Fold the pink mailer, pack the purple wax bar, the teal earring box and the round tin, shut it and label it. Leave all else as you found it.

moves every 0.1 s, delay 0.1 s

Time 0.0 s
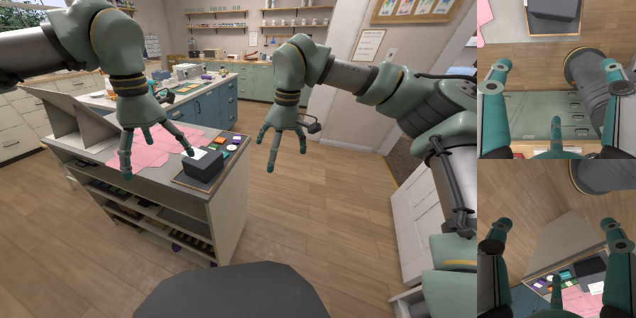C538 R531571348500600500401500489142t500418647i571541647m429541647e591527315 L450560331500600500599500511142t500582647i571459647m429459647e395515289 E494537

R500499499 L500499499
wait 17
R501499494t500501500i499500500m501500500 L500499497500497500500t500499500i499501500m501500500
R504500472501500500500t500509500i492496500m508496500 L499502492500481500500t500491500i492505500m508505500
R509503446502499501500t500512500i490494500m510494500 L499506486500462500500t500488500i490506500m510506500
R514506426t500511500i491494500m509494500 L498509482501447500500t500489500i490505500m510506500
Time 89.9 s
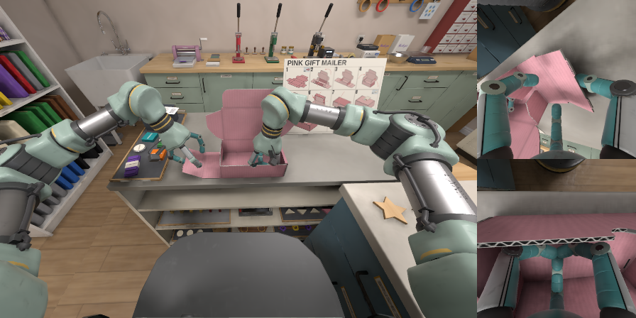C545 R522609348490599501412491547000t500493628i507504629m494505629e591554317 L465599348541591501409541498062t500539641i534480641m466480641e389563303 E500545

L515476500
L518473500t500499500
L523467500
L532462500500500498500
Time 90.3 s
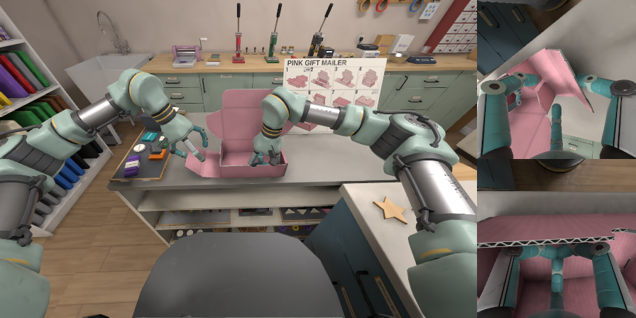C545 R522609348490599501412491547000t500493628i507504629m494505629e591554317 L469592348541591501409541498063t500540641i534480641m466480641e392559306 E500545

L545458501500500495500t500498499
L556462501500500490500
L563472501500500484500t500497499
L560484501501500479500
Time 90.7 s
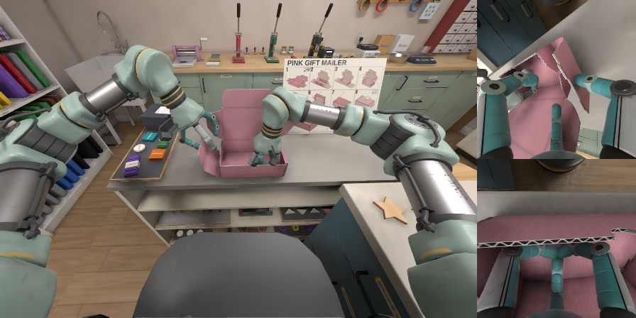C545 R522609348490599501412491547000t500493628i507504629m494505629e591554317 L481580348545589501411545498063t500540641i534480641m466480641e400554312 E500545

L549496501501500476500
L534503501501500478500
L519504500500500485500
hold
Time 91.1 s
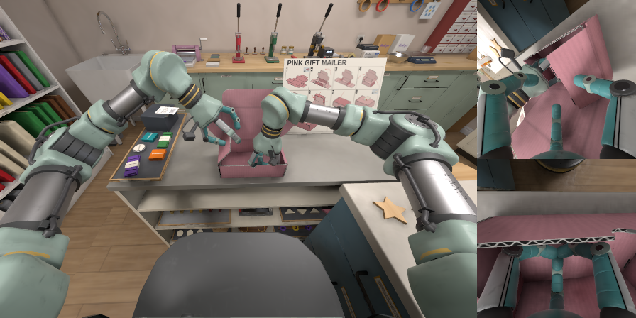C545 R522609348490599501412491547000t500493628i507504629m494505629e591554317 L498576348565576502424565499061t500538640i534480641m466480641e407563315 E500545

hold
Lt500501500
Lt500501501
L500501500500500499500
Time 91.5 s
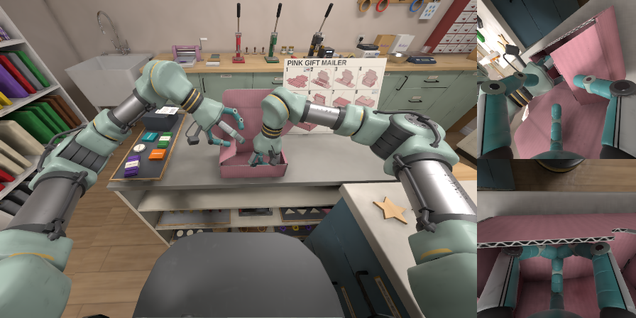C545 R522609348490599501412491547000t500493628i507504629m494505629e591554317 L500577348569572502428569499061t500538640i534480641m466480641e407567314 E500545

L492506500500500495500t500501501
L482512499501500490500t500502501
L476515499500500492500
L477516499500500499500
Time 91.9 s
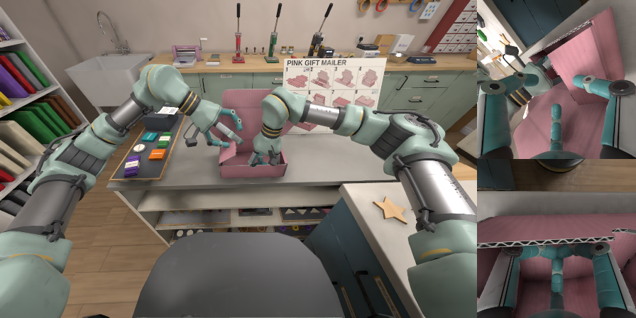C545 R522609348490599501412490547000t500493628i507504629m494505629e591554317 L498578348572569502431573499061t500537641i534480641m466480641e405570312 E500545

L486518500499500513500t500504501
L495523500500500526500t500505501
L500529506507498535500t500507502
L502534512517497538500t500510503
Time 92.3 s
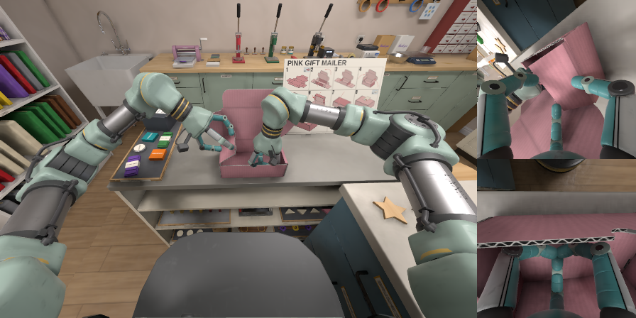C545 R522609349490599501412491547000t500493628i507504629m494505629e592554317 L492583348567574502426567499058t500533639i534480641m466480641e402570311 E500545

L500531513527495535500
R502510498 L496522509532493530500t500501500i500502500
R501511498 L489508503528489520500t500497499
R501512498 L484497500522486511500i499503500
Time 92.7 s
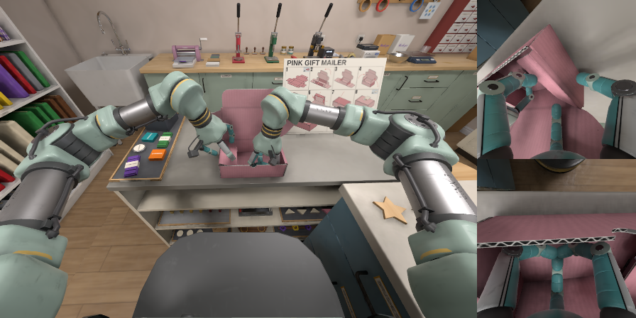C545 R522609348490599501412490547000t500493628i507504629m494505629e591554317 L491594352533591524406533506066t500543642i534479641m466480641e407558315 E500545

R501513498 L483496501519486503500i499504501
R500514498 L486500502519488499500
L491506503518492499500i498507500
L495509503515496501500i497509499
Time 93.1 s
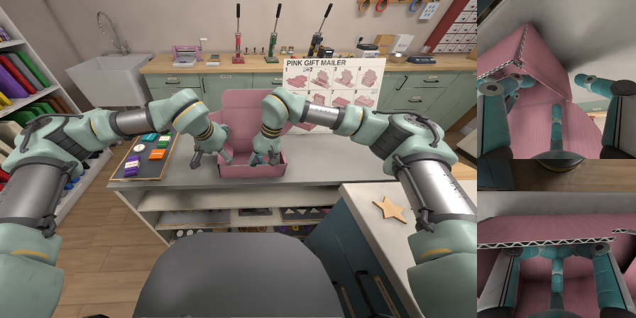C545 R522609349490599501412490547000t500493628i507504629m494505628e591554318 L486593353521584550403524499066t500540641i535474642m466480641e405555315 E500545

L498508504513498502500i497509499e500497500
L499507503511499503500i498509499e501489501
L498505503508500503500e501489501
L496503502i499508499e500493499
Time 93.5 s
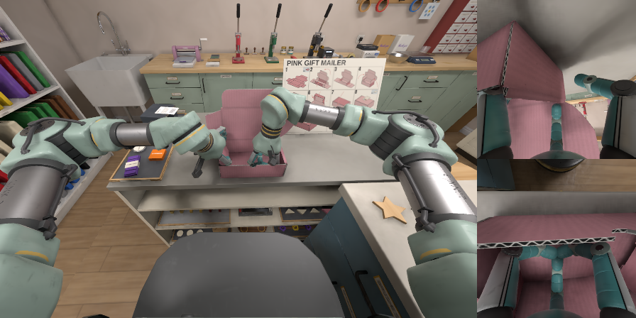C545 R522609349490599501412490547000t500493628i507504629m494505628e591554318 L485595355518575563403524499063t500540641i533479641m466480641e405555315 E500545

L494502502502500502500
L492502502i500509499
L490501501500501502500
L488500500500501502500
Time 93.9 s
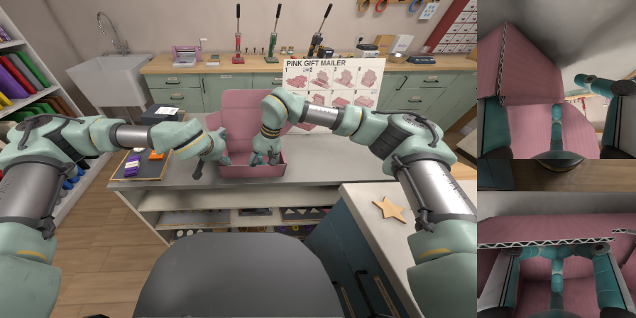C545 R521610349490599501412490547000t500493628i507504629m494505628e590555318 L484596355517573566403523500063t500539641i534478641m466480641e404553315 E500545

L489499500i499512499
Li497514499
hold
L494501500i495517498
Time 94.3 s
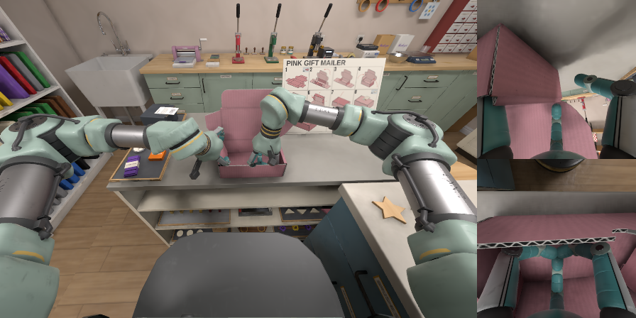C545 R521610349490599501412490547000t500493628i507504629m494505628e590554318 L483595355517573567402522500067t500540641i536473642m466480641e403553314 E500545

Li494518497
Li493519496
L494503500i493520496
L493505500499500501500i492521495
L493508500i492522495
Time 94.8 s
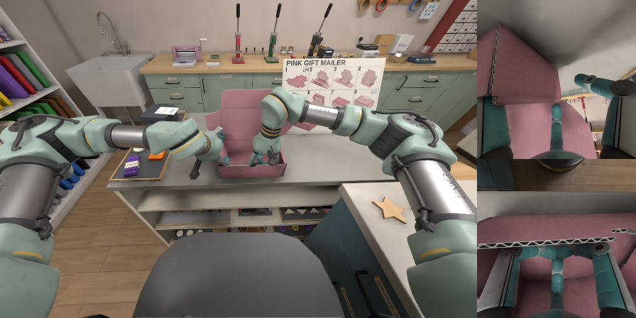C545 R521610349490599501412490547000t500493628i507504629m494505628e590554318 L483595355517572567402522500066t500540641i536473642m466480641e402553314 E500545

L492509501498499500500i492523495
L492509501i492523495
L492508501498499501500i492523495
Li493524494m501501500
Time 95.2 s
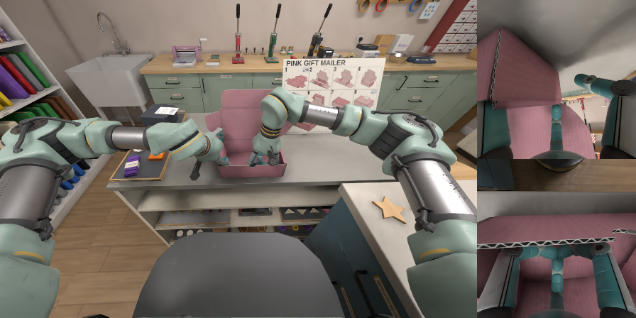C545 R521610349490599501412490547000t500493628i507505629m494505628e590555318 L482596355517573566403524499065t500539641i533475641m465480641e402554314 E500545

L491507501
L491505501500501503500i493525494
L491504501i494525494m502502501
L491502501501502504500i494526494m503502501
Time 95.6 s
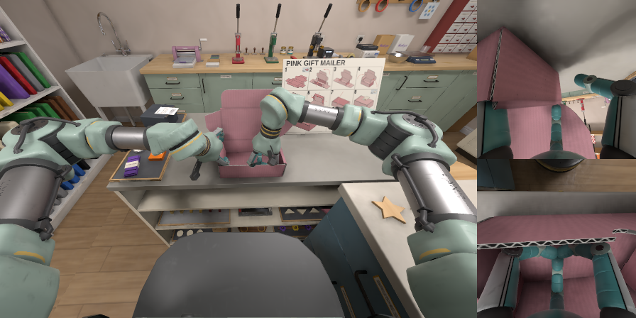C545 R521610349490599501412490547000t500493627i507505629m494505628e590555318 L482597355517573566403524499065t500539641i533476641m465479641e402554314 E500545

L491499501501502504500i494526493
L492498501501502504500i494526493m503502500
Lm501501499
hold
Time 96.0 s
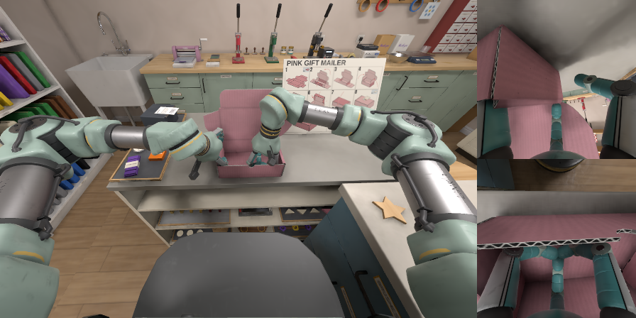C545 R521610349490599501412490547000t500494627i507505629m495506628e590555318 L482596355516573567402521500062t500539641i535480641m467481641e402553313 E500545

Lm499499500
Li492524492m499499500
hold
Li491524492
Rt500498503i497497500m501497501 L492500500498499502500
L492499500497497504500
L492499500496495505500
